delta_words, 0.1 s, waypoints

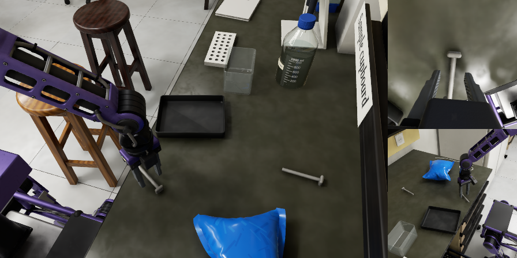R -140 637 357, 1 100 0, -76 0 -65, 40. Camera 666, -4 78 62, 100 5 0

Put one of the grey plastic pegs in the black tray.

R right 1 down 10 near 1 tipaway 0
